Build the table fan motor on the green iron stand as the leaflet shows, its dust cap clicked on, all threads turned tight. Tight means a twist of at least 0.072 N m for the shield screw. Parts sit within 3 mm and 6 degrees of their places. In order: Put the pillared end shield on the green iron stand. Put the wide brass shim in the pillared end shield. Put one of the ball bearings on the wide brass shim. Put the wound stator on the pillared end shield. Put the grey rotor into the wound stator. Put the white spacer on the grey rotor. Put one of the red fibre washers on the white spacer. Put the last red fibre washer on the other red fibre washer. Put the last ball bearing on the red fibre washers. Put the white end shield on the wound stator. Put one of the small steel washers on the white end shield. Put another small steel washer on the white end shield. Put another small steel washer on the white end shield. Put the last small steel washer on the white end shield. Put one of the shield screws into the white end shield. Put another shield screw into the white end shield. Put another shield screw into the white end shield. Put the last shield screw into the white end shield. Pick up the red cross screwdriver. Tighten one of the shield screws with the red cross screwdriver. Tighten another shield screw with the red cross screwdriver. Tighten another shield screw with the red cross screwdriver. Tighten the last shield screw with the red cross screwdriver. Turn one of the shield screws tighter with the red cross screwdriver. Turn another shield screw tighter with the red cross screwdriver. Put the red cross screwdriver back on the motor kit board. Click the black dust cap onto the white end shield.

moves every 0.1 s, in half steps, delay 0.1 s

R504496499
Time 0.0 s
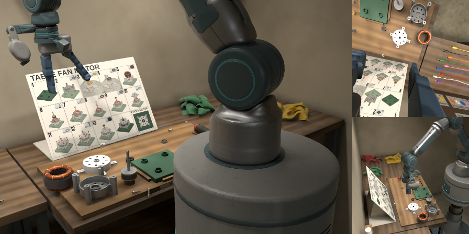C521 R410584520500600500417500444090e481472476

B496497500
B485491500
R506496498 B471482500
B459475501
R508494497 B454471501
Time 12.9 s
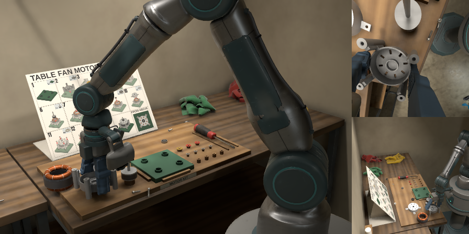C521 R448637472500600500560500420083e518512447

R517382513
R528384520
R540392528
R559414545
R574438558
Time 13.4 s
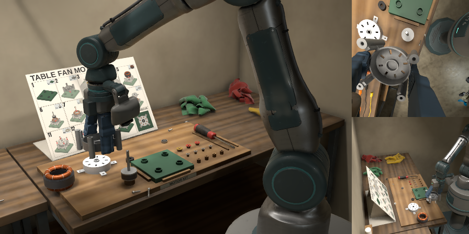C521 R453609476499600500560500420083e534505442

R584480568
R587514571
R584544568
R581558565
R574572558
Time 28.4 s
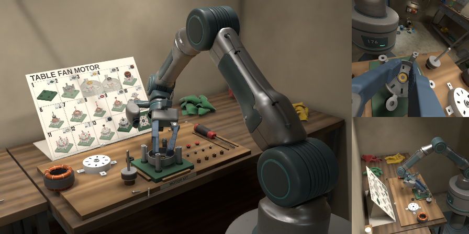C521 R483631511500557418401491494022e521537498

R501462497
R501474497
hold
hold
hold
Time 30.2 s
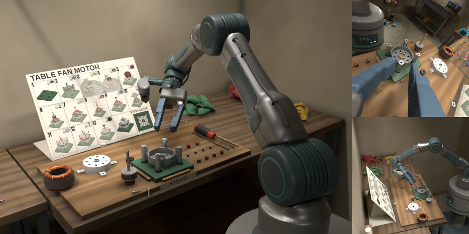C521 R482622539474557422404489524034e530544509

R498544590501532504500
R499546581503530503500
R498544560503522501500
R499536539503514501500
R497522516
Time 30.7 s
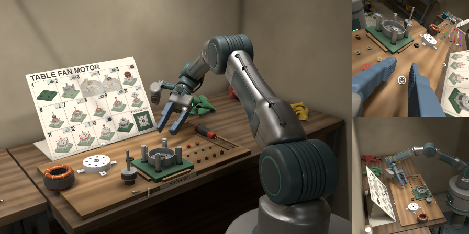C521 R482633561454557432413487547034e536560520

R499508503502504499500
R499498496
hold
hold
hold
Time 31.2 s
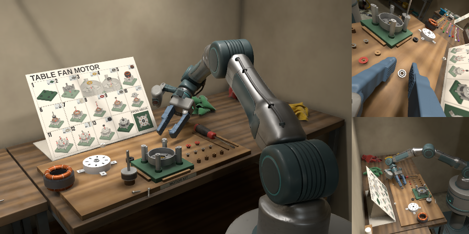C521 R482636563452558434415487550034e536562521

hold
R499498496
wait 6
R496510489501500502492
R492520484
R493522486499500503500
R495516493
R499512496
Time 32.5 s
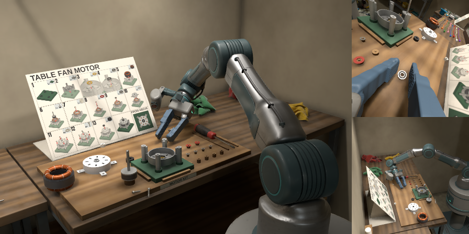C521 R481640561451557433415486550026e536563521

R499506498
hold
hold
R501502497
R502502495
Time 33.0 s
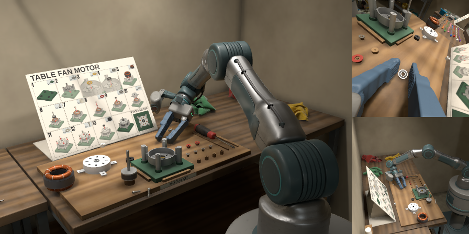C521 R481641561451556433415486551026e535563521

R502502495502500499492
hold
hold
R501500497501500502500
R501490497
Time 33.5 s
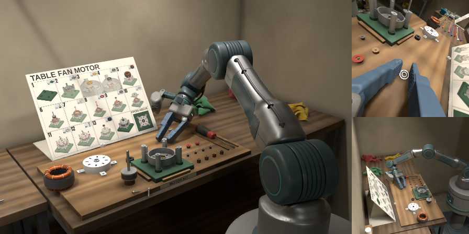C521 R481642561451557433415486550020e536563521

R501476496500500500497
R500456483500494500500
R501442461500486500500
R501436438502476499500
R503438418502470499500
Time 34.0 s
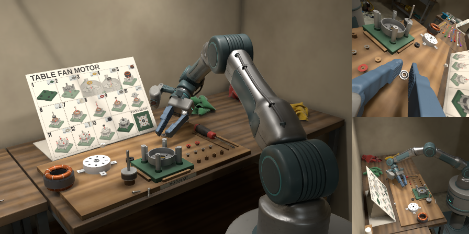C521 R481633556455556431412486545020e535558519

R504444405500464500500
R505450401498460501500
R503458397500458500500
R505468394500458500500
R505484394499458498500
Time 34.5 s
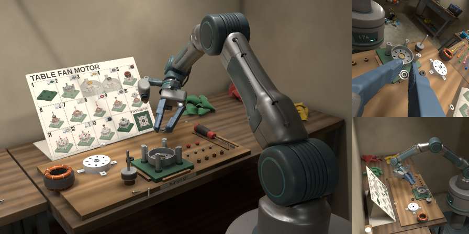C521 R482621530482557420402485512020e528540504

R505504402497460499500
R503522425500468500500
R503534454500480500500
R501530480
hold
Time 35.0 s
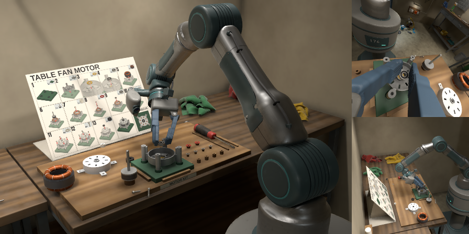C521 R483625514501557418402486489020e523536498

R501502497
hold
hold
hold
hold
R502498499
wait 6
R500510489
R500522483
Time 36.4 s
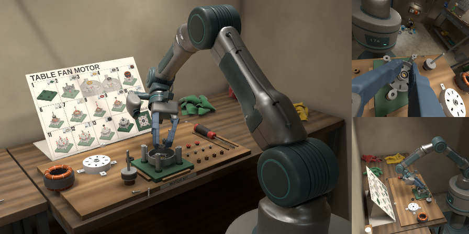C521 R483626514501557418402486489020e522537498

R500524483
R499516492
R499510498
R500506500
R501502497
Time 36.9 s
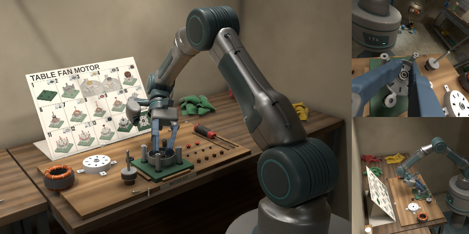C521 R483631512501557418402486489020e521538498

R501500497
hold
hold
R501500497
R501502497
R501502497
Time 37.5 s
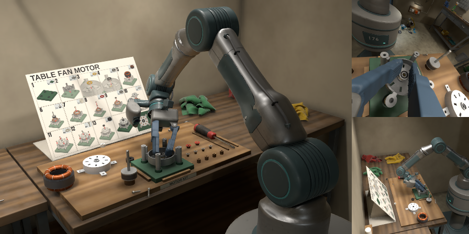C521 R483632512501557418402486489020e521538499

hold
hold
R501498497500500500503
hold
hold
hold
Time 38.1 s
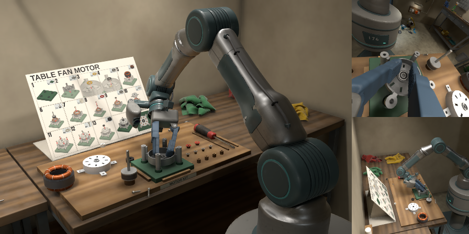C521 R483632512501557418402486489022e521538499

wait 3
R502484499
R502470499
R502460499
R501462497
R499474498
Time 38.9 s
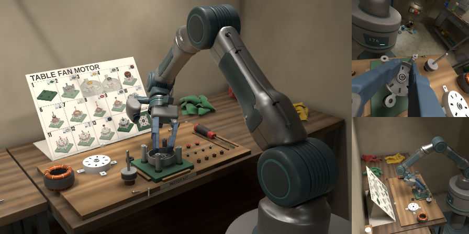C521 R483627512501557418402486489023e522535497

hold
R501498497
hold
hold
hold
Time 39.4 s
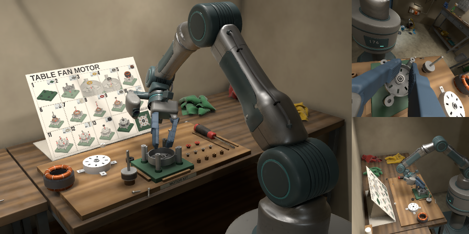C521 R483625512501557418402486489023e523535496

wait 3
R490488495504498499518
R477478489508496499500
R450474480517492500500
R430480472526488501500
R409490467533484503500
